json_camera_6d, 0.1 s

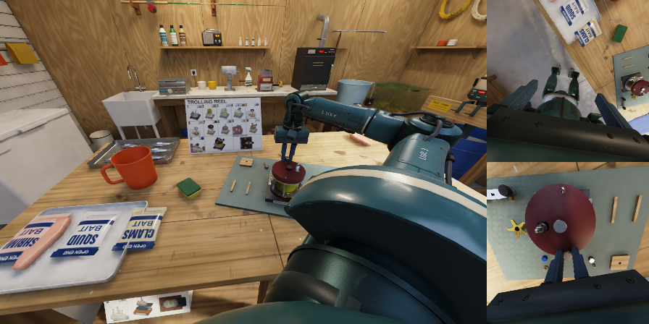R 168 -17 627, 0 82 57, -100 -3 5, 18. L -251 -82 84, 0 82 57, 68 -42 60, 110. Base. Head -47 35. Camera 493, 0 -82 -57
{"right": {"position": [0.168, -0.017, 0.627], "rotation": [-0.054, 0.569, -0.821, -0.999, -0.030, 0.046], "gripper": 0.018}, "left": {"position": [-0.251, -0.082, 0.084], "rotation": [-0.736, -0.388, 0.555, 0.677, -0.422, 0.603], "gripper": 0.110}, "base": [0.000, 0.000, 0.000], "head": [-0.828, 0.609]}

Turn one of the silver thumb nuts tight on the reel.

{"right": {"position": [0.168, -0.017, 0.627], "rotation": [-0.154, 0.563, -0.812, -0.988, -0.087, 0.127], "gripper": 0.000}, "left": {"position": [-0.251, -0.082, 0.084], "rotation": [-0.736, -0.388, 0.555, 0.677, -0.422, 0.603], "gripper": 0.110}, "base": [0.000, 0.000, 0.000], "head": [-0.828, 0.609]}
